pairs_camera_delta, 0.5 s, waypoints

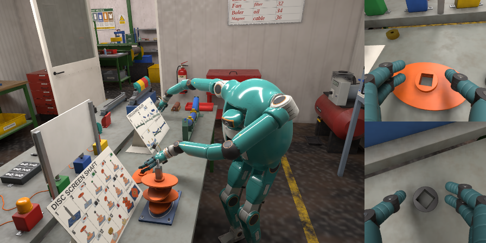R -214 -89 2173, -43 63 64, 51 -41 75, 61, tips 0 -39 146, 12 39 147, -12 39 147. L -213 248 1351, -84 47 25, 15 -25 96, 62, tips 0 40 146, 12 -39 147, -12 -39 146. Base. Camera 1580, -4 -92 -38

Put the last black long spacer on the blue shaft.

R: position x=+3 y=+27 z=+14 rotation rx=+0.0 ry=+0.5 rz=+0.2 grip=+1 thumb thumb_x=+0 thumb_y=+0 thumb_z=+0 middle middle_x=+0 middle_y=+1 middle_z=+0 | L: position x=-11 y=+33 z=+12 rotation rx=-0.2 ry=-0.6 rz=+0.2 grip=+1 thumb thumb_x=+0 thumb_y=+1 thumb_z=+1 index index_x=+0 index_y=+0 index_z=+0 middle middle_x=+0 middle_y=+0 middle_z=+1 | base forward=+0 left=+0 turn_left=+0.0
